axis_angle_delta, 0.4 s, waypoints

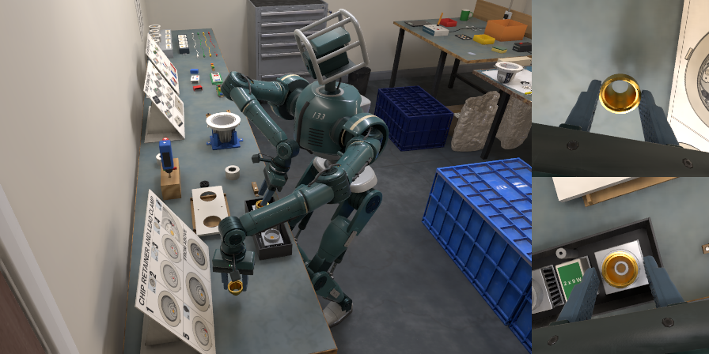R 356 69 94, 37 -16 -91, -39 -92 0, 52. L 614 335 54, 0 0 -100, 79 -62 0, 44. Base. Camera 949 1037 971, -44 -70 -57, -85 53 0

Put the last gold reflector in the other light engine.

right position: 2.6 -8.2 1.5; rotation: 0.21 0.34 -0.92 18.2; gripper: 5.5
left position: -8.0 -4.7 5.0; rotation: 0.00 0.02 -1.00 22.5; gripper: 3.7
